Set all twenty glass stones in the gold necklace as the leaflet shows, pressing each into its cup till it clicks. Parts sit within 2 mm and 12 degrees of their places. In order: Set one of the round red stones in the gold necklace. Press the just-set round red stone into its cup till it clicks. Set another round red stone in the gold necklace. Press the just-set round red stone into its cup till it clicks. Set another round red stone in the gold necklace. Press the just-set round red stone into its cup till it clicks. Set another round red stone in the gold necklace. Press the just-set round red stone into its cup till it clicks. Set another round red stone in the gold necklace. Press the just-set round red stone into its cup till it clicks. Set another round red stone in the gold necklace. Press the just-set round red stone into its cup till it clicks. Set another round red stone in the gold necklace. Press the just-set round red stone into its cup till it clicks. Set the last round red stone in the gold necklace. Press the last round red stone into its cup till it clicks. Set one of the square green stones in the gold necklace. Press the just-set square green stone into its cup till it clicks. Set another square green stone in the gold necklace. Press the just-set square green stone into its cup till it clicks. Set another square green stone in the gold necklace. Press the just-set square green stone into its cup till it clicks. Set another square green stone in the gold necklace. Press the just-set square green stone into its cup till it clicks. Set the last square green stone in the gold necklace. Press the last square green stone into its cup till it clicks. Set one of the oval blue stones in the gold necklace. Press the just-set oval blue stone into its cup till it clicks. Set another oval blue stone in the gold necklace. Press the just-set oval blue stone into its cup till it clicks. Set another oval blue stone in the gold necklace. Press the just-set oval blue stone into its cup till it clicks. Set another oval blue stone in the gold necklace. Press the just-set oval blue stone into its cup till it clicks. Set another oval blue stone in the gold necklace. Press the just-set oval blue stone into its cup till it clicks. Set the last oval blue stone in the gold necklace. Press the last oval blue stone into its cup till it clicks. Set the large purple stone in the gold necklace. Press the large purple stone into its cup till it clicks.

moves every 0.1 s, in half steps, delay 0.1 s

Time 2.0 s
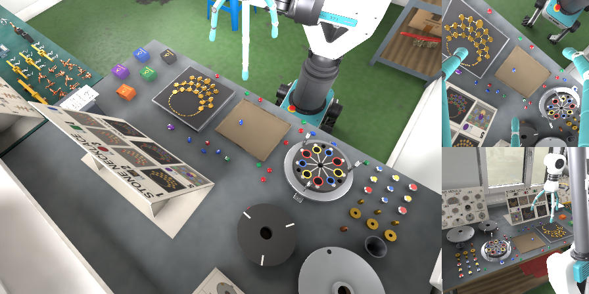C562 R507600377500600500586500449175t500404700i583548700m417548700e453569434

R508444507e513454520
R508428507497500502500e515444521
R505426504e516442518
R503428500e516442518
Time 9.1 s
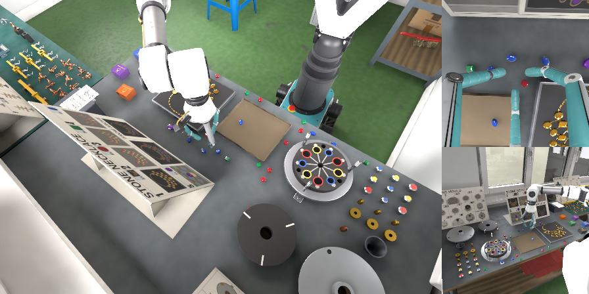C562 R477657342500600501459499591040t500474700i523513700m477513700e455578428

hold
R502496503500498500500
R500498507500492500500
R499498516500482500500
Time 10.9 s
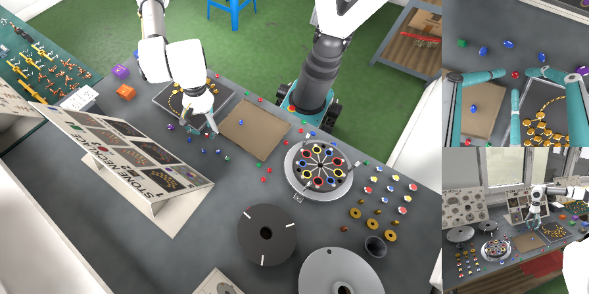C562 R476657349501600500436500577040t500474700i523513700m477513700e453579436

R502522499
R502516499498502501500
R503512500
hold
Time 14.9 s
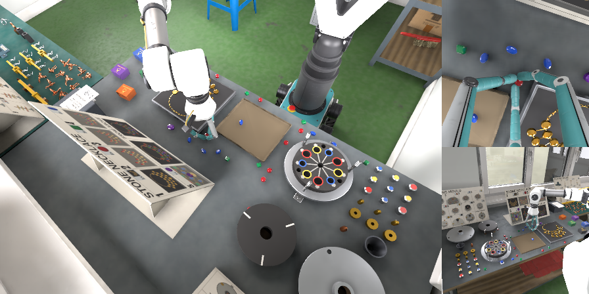C562 R477661347500600500437501578007t500496699i509505699m486508700e453581433

hold
hold
Ri497500499m503499499
Rt500499500i499500500m500499500
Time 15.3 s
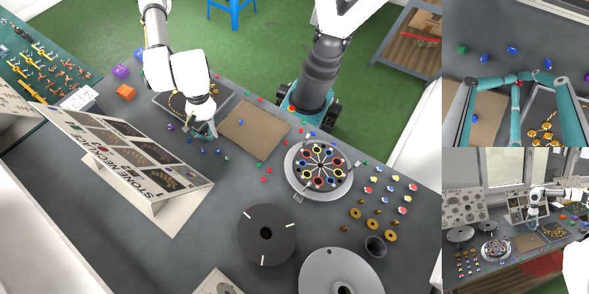C562 R477662347500600499437501578007t500497699i509505699m486509700e454581433

Ri501501500m499500500
Rt500498500i502501500m499501500
Rt500497500i502501500m498501500
Rt500497500i503502500m498502500
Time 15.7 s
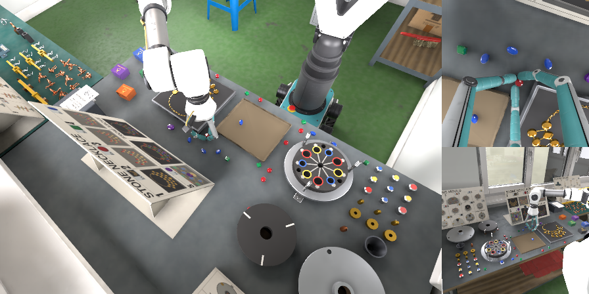C562 R477662347500600499437501578011t500495699i510506700m484509700e454581433

Rt500488500i507504500m493504500
Rt500483501i511506500m490506500
R503496500501500502500t500484500i510506500m490506499
hold
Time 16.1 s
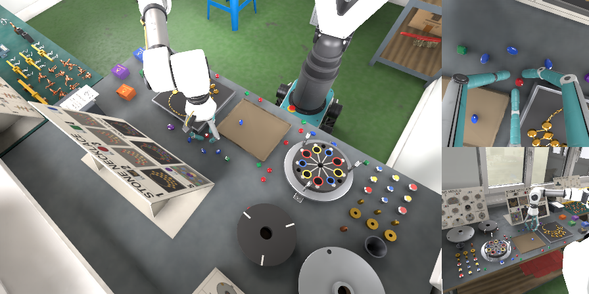C562 R477662347500600499437501578035t500479700i519511700m476514700e454581433

Ri502501500
Rm501500500
R501496502m503498500
R503492500m504498500
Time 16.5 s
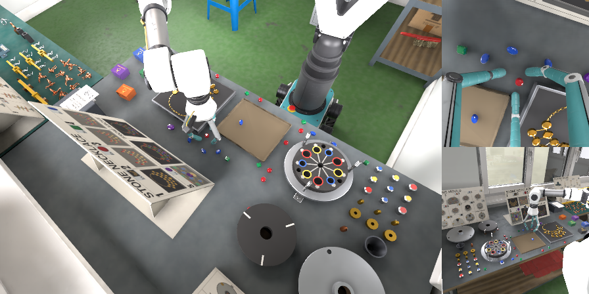C562 R477662347500600500437500578044t500474699i523513700m472516699e454581432

R499482506m504498500
R497468512m503498500
R495466516
R495474514
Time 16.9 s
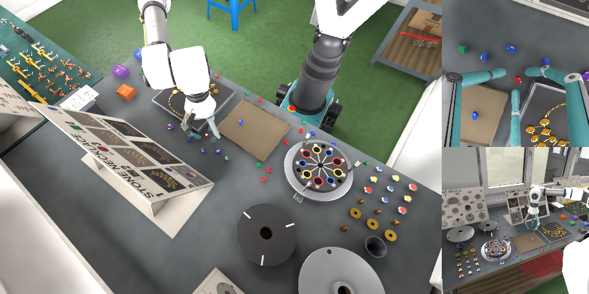C562 R476659348500600500437500578040t500474699i523513700m477514699e454580433

hold
hold
hold
R503496500
hold
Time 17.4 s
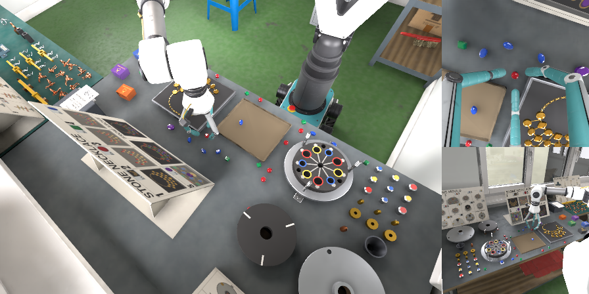C562 R476657349500600500437500578040t500474699i523513700m477513699e453579435

R503504500t500504500i495497500m504498500
R503516500
R503526500t500504500i495497500
R503528500t500504500i495497500m503498500
R503522500t500504500i495497500m503498500
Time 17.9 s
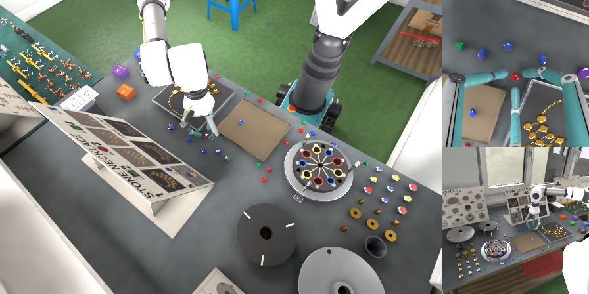C562 R476659349500600500437500578030t500479699i518510700m481511699e453580435

Rt500504500i495497500m503498500
Rt500504500i495497500m503498500
Rt500504501i495497500m503498501
Rt500504501i495497500m503498501
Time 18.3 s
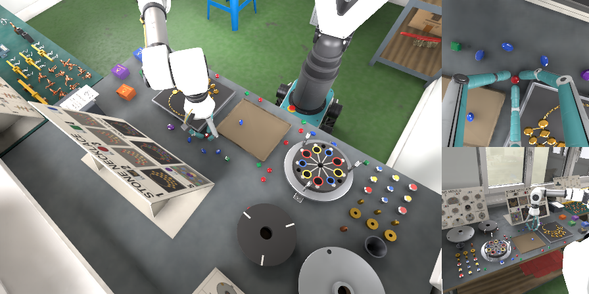C562 R476662349500600500437500578019t500484699i512507700m485509699e453581435

Rt500505500i495497500m504498500
R501498502t500507500i495497500m505497500
R501498502t500503499i498499499m502499499
Rt500505498i493496497m508495497
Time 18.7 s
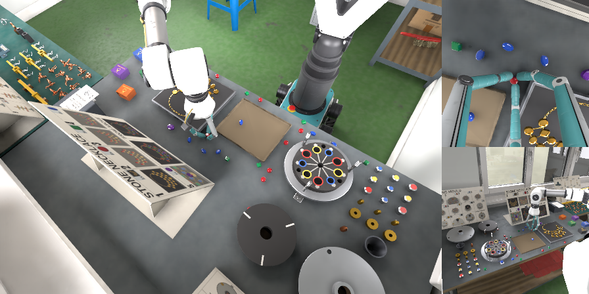C562 R476662349500600500437500578012t500488701i508504701m487508701e453581435

Rt500506497i492495496m509495496
hold
Ri493496497
hold
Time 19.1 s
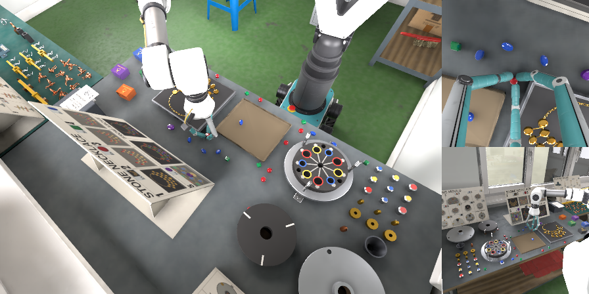C562 R476662349500600500437500578010t500488700i507504699m488508700e453581435

R503492500i494497498m507496498
R503484500t500504499m506496498
R502474503i494498498
R502466506
R499456518i495498498m505496498
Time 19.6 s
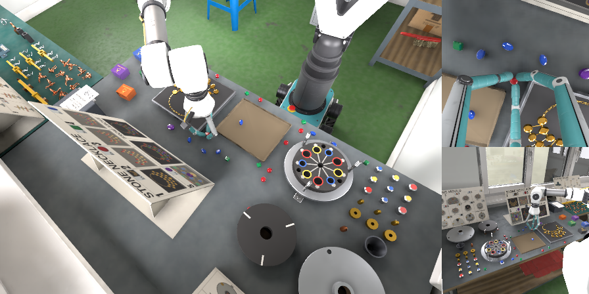C562 R476660349500600500437500578010t500488700i507504700m487508700e453581435

R493448538e493478538
R488446561
R485454584m506497498
R482468596
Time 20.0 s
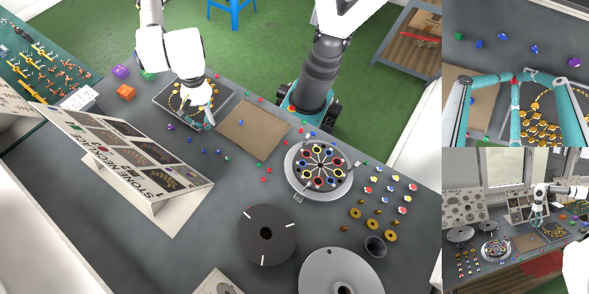C562 R474652355499600500437500578011t500488700i507504700m487507700e452577440

R481484599
R483496588t500503499
R487506570m505496498
R492510546
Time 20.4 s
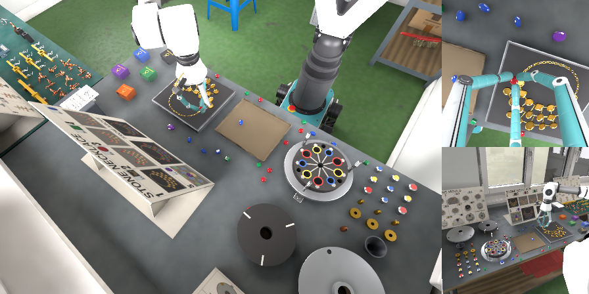C562 R471650369500600499437500578011t500488700i507504700m487508700e450577455

hold
hold
R502500503
hold
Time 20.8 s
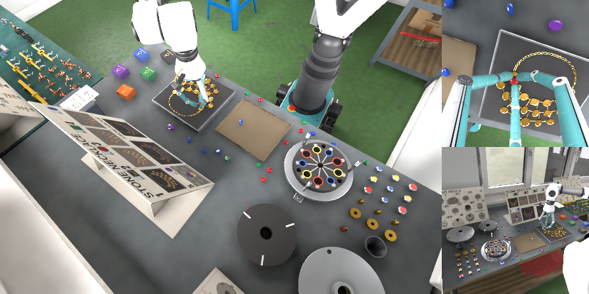C562 R470652374500600500437500578011t500488700i507504699m487507700e450578461

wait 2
R503508500
R502520499
R502526499
R502522499
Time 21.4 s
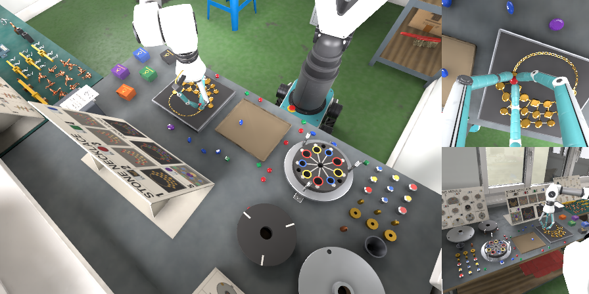C562 R470654374500600500437500578011t500488700i507504699m487507700e450579460

R503514500
hold
hold
hold
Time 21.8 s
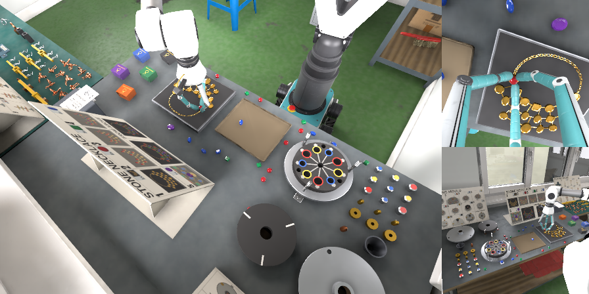C562 R470656374500600500437500578011t500488700i507504699m487507700e450580460

R503498500t500503499i497499499m504498499
Rt500501500i499500500m501499500
Rt500499500i501500500m499500500
Ri501501500m499501500
Rt500498500i502501500m498501500
Rt500498500i502501500
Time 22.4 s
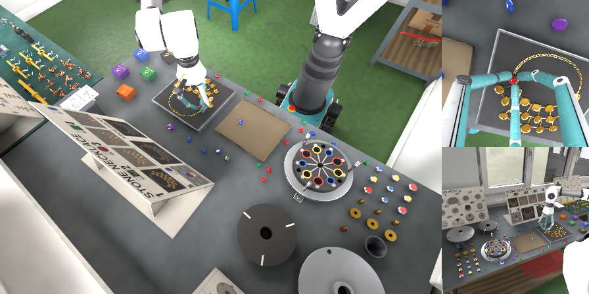C562 R470656374500600500437500578014t500486700i508505700m486508700e450580460

Rt500498500m498501500
hold
R503496500m497501500
R503488500
R503478500
R507476502i500501500
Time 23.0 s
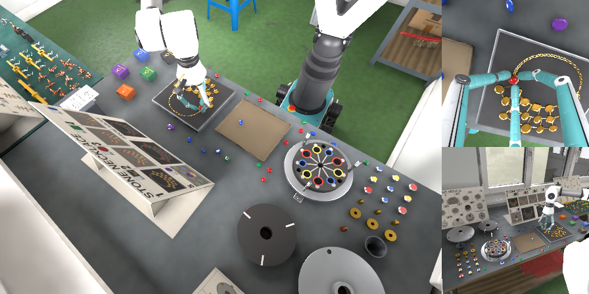C562 R470656374500600500437500578017t500484700i510505700m484508699e450580460

R510478503t500501500i503502500m502500500
Rm504499500
hold
R504496502m502499500
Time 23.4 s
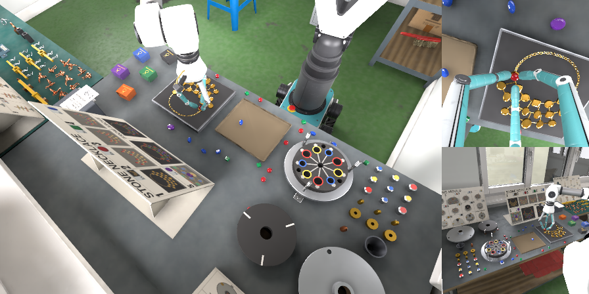C562 R470653374500600500437500578018t500485700i512507700m485509699e450579460

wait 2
Rt500506500i495497500m504497500
R503500500
Rt500506500i495497500m504497500
R503502500t500506500i495497500m504498500
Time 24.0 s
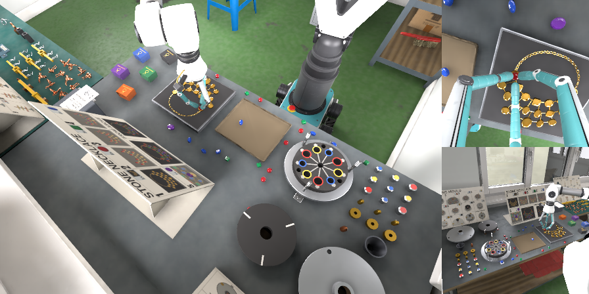C562 R471653374500600500437500578009t500490700i509505700m490506699e450579460

R503506500t500506500i495497500m504498500
R503512500i495497500m504498500
Rm504497500
Rt500508497i491494496m508495497
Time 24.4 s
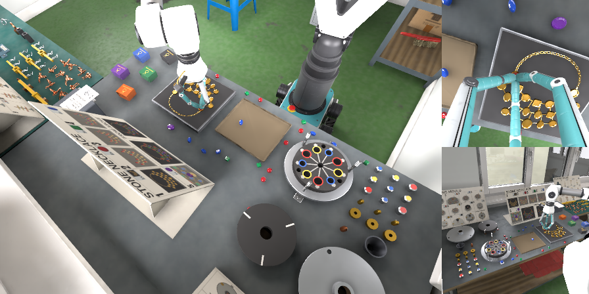C562 R471654374500600500437500578000t500495700i505504700m493504700e450579460

Rt500509496i489493495m509495495
R501506502
Rm509495496
hold
R504504505m508495497
R507494512502506499500t500503498i495496497m504497498
R510484527502514499500t500494500i503501499m496502500
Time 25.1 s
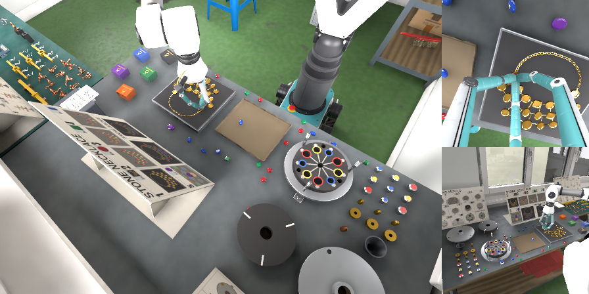C562 R471654374500600500437500578000t500496699i505504700m494504699e450580460

R521476554500522497500t500488500i509505499m491505500e504492552
R528470581500530500500t500489501i510506500m491505501
R536474605500534500500i507504501
R542482621500536500500t500498500
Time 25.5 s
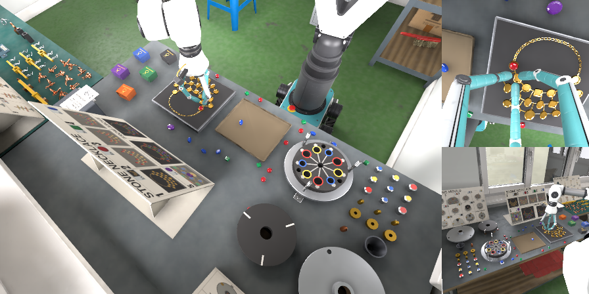C562 R473652380500600500445500583017t500485699i513507699m487507699e450579467

R544494627500536500500
R545502628502538499500
R542514623502536499500
R539524613502536499500
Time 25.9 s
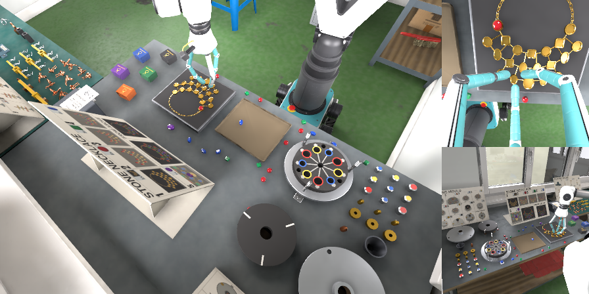C562 R479650399500600499462501592022t500483699i515509700m485508700e453581485

R532532586502532499500
R524534559502528499500
R514526532
hold
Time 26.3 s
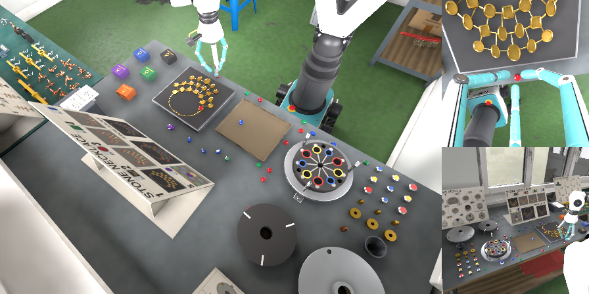C562 R483655415500600499479501598022t500483699i515509700m485508700e459584500

hold
R504498502
hold
hold
R502502499
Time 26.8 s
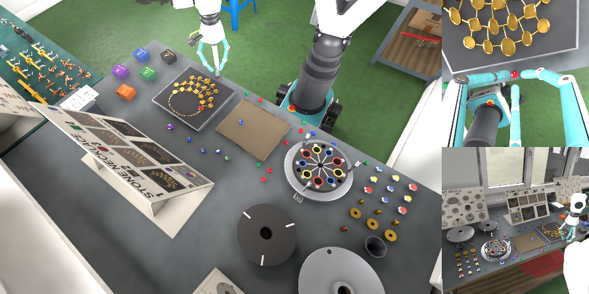C562 R484657417501600500483500599022t500483699i515509700m485508700e460584502

R500508497
R500516497
R502520499
R503522500
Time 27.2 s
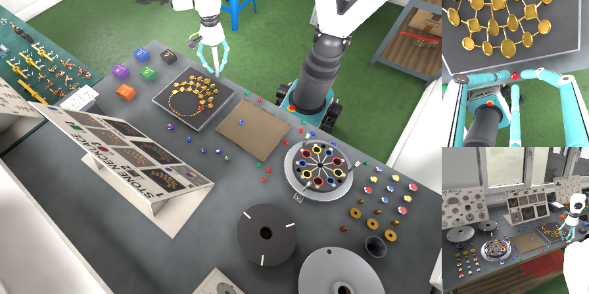C562 R484658416501600500483500599022t500483699i515509700m485508700e460584502

R503522500
hold
hold
hold
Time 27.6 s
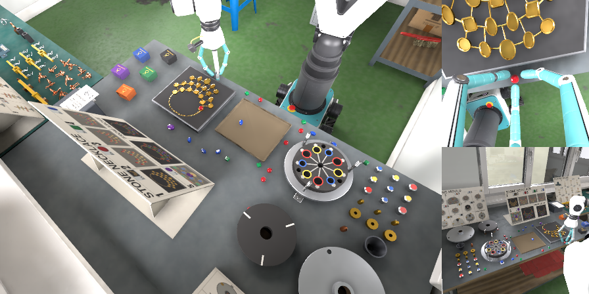C562 R484662416501600500483500599022t500483699i515509700m485508700e460584501

hold
Rt500505500i495497500m505497500
hold
Rt500505500i495497500m505497500
R504500499500502500500t500501500i494497499m501500500
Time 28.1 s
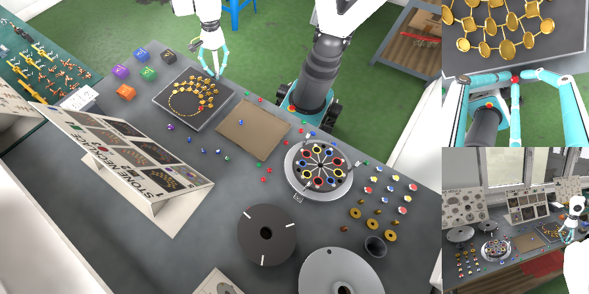C562 R484662416500600500483500599015t500486700i513508700m489507700e460584502

Ri495497500
Ri498499500
Rt500505498i494497497m507495497
Rt500507498i492495497m509494497
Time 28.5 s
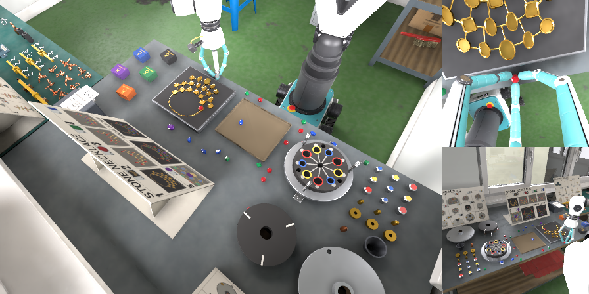C562 R484662416500600500484500599013t500487700i511506700m489507700e459584501

hold
R503496500
Ri493496497
hold
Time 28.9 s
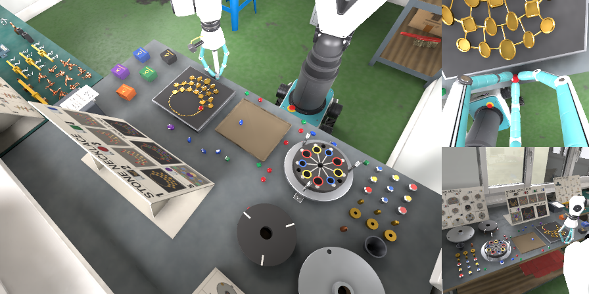C562 R484662416501600500484500599011t500488699i510506700m490506700e459584501

hold
hold
R503494500t500505498i494497498m507495497
R504492502m506496497
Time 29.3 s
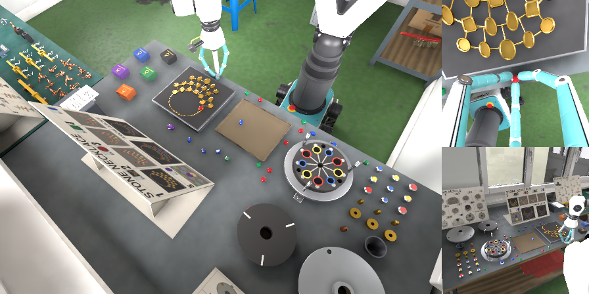C562 R484662416501600500484500599011t500488699i510506699m490506700e459584501

R504486502t500504499i495497499m506496498
R504484502
R503486500i495497498m505496498
hold
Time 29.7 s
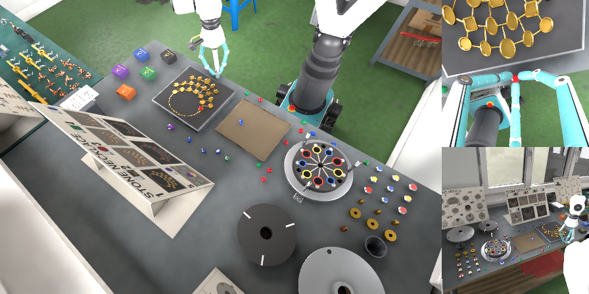C562 R484660416501600500484500599011t500488700i510506700m490506700e460584502

hold
hold
R501480494
R501462484i496498499
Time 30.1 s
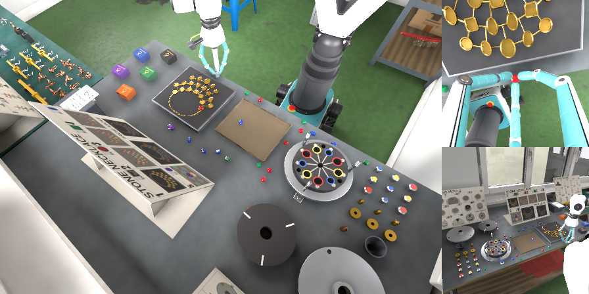C562 R484660416501600500484500599011t500488700i510506700m490506700e460584502

R501446457
R502442429
R502454402i496497498e460476393
R502470389501500502500e461474380
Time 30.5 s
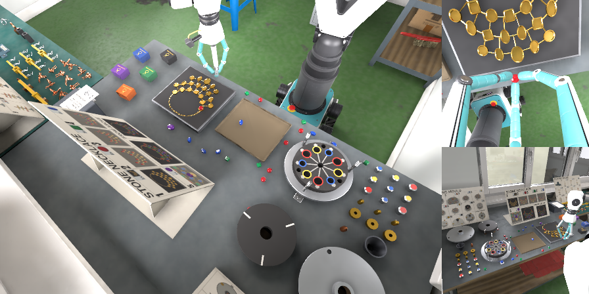C562 R484652409501600500484500599011t500488700i510506700m490506700e457583496

R500492400
R503506423
R502510456
R502506479
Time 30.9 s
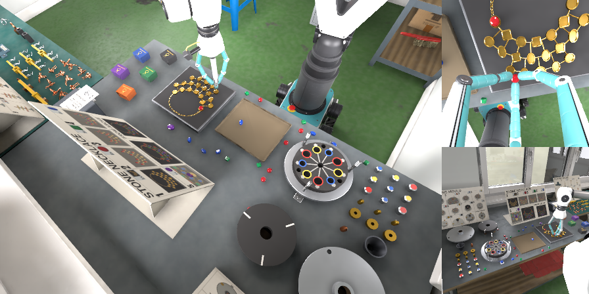C562 R484651395500600501484499599011t500488700i510506699m490506700e452579478

hold
hold
R503498500
hold
R503498500
